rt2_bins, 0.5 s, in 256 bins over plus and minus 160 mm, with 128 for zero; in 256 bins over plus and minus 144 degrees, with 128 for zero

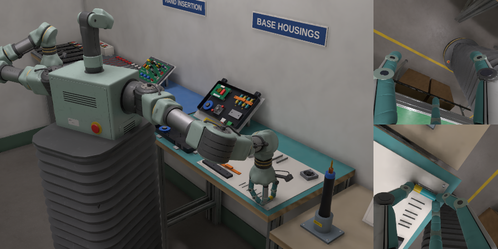R 142 -603 801, 4 -2 -100, -91 42 -4, 34, tips 0 -57 148, 7 5 147, -8 5 147. L 219 420 1041, 0 0 -100, 56 -83 0, 142, tips 0 82 147, 71 -41 147, -71 -41 147. Base. Camera -1076 -988 1711, 78 44 -44, 48 -88 -2

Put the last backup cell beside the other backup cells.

0 129 129 138 128 128 128 220 128 128 128 128 128 128 129 127 128 128 128 128 128 128 128 0 128 128 128 128 128 128 128 128 128 128 128 128
